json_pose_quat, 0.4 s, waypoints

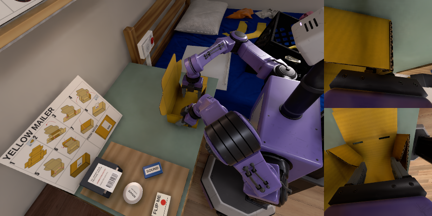R 431 -108 49, 1 0 -100, -99 -13 -1, 69. L 434 55 23, 56 8 -82, -12 99 2, 14. Base. Camera 249 468 751, 33 -50 -80, -89 -44 -10
{"right": {"position": [0.431, -0.108, 0.049], "rotation": [0.004, -0.753, 0.658, -0.003], "gripper": 0.069}, "left": {"position": [0.434, 0.055, 0.023], "rotation": [0.298, -0.055, 0.953, 0.025], "gripper": 0.014}, "base": [0.000, 0.000, 0.000]}

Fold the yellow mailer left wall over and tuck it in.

{"right": {"position": [0.451, -0.169, 0.058], "rotation": [0.001, -0.754, 0.657, -0.001], "gripper": 0.019}, "left": {"position": [0.435, 0.058, 0.028], "rotation": [0.311, -0.067, 0.948, 0.022], "gripper": 0.011}}
